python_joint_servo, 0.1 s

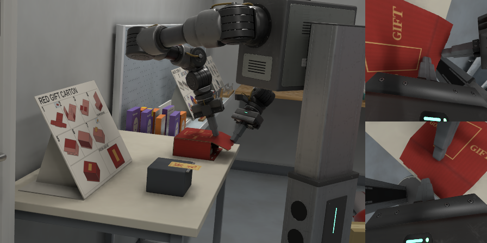R joints 71 30 -121 126 -18 -28 65, 308 -28 63, -1 65 -76, 100 2 0, 0. L joints 77 15 -102 111 -64 -2 130, 349 30 83, -27 -25 -93, -74 -57 37, 0. Torso joints 850. Base. Camera -1063 1398 506, 75 -64 -20, -64 -77 7
right.servo_j([1.239, 0.530, -2.106, 2.206, -0.313, -0.485, 1.137])
right.gripper.move(0.000)
left.servo_j([1.349, 0.270, -1.786, 1.931, -1.109, -0.036, 2.275])
left.gripper.move(0.000)
torso.move(0.850)
base.move(0.000, 0.000, 0.000)

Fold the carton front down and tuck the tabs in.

right.servo_j([1.218, 0.537, -2.103, 2.189, -0.291, -0.481, 1.105])
left.servo_j([1.385, 0.206, -1.792, 1.980, -1.161, -0.102, 2.380])
left.gripper.move(0.040)
